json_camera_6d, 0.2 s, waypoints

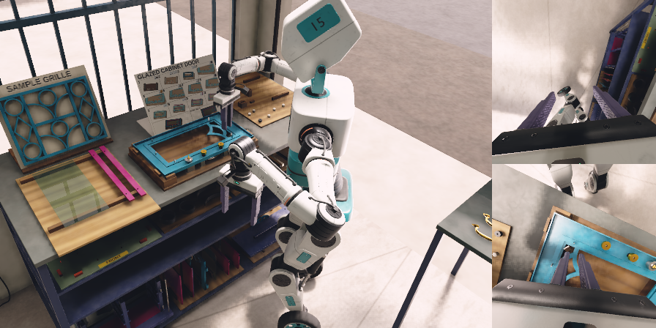R -86 -171 1861, -4 79 61, -58 48 -66, 23. L -21 161 1346, -4 79 61, -86 -34 38, 95. Base. Camera 1123, 4 -79 -61
{"right": {"position": [-0.086, -0.171, 1.861], "rotation": [0.814, 0.383, -0.437, -0.580, 0.481, -0.658], "gripper": 0.023}, "left": {"position": [-0.021, 0.161, 1.346], "rotation": [-0.504, 0.514, -0.694, -0.863, -0.338, 0.376], "gripper": 0.095}, "base": [0.000, 0.000, 0.000]}

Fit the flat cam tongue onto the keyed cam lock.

{"right": {"position": [-0.082, -0.173, 1.871], "rotation": [0.969, 0.181, -0.169, -0.244, 0.588, -0.771], "gripper": 0.023}, "left": {"position": [-0.021, 0.161, 1.346], "rotation": [-0.504, 0.514, -0.694, -0.863, -0.338, 0.376], "gripper": 0.095}, "base": [0.000, 0.000, 0.000]}
